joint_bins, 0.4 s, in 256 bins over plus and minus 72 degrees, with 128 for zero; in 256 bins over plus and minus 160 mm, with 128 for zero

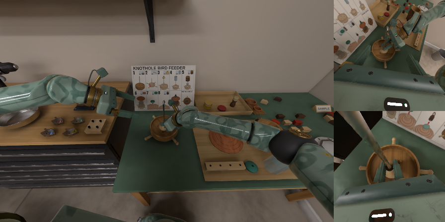R joints 75 13 -91 85 66 -46 -148, 534 106 82, 35 61 -71, 87 -49 1, 20. L joints 103 81 -100 128 -84 38 -32, 449 206 261, 43 -71 -56, -86 -51 -2, 100. Torso joints 335. Base. Camera 147 15 555, 71 13 -70, 18 -98 0

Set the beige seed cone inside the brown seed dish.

128 128 128 128 129 129 128 92 128 128 128 128 128 128 128 231 128 128 128 128
